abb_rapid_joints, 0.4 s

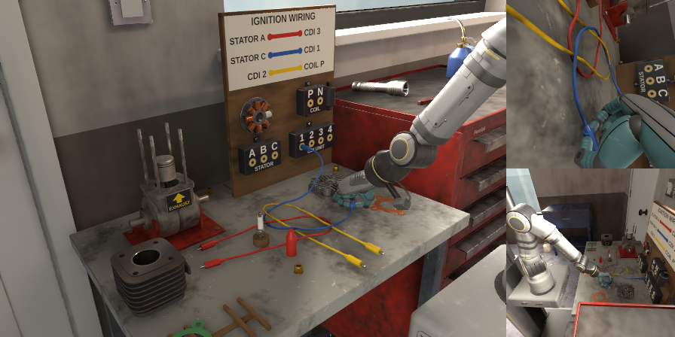R joints -130 -8 -128 143 15 -14 -63, 442 2 4, 28 -39 -88, 82 58 0, 1, tips 15 28 89, 15 48 91, 5 37 59. Torso joints 442. Base. Camera -74 629 440, 75 -53 -39, -59 -81 -5
MoveAbsJ [-129.8,-8.3,-128.0,143.0,15.1,-14.3,-62.5], vmax, fine, tool0;
g_MoveTo 1.4;
Set_thumb [14.6,28.3,89.2];
Set_index [15.5,48.1,90.8];
Set_middle [5.2,36.5,59.1];
Set_torso [442.3];
Set_base [0.0,0.0,0.0];

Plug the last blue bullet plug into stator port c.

MoveAbsJ [-123.1,2.1,-122.0,142.1,-19.8,-7.1,-22.6], vmax, fine, tool0;
g_MoveTo 0.0;
Set_thumb [15.5,33.8,87.4];
Set_index [16.5,42.1,88.6];
Set_middle [5.3,36.6,55.1];
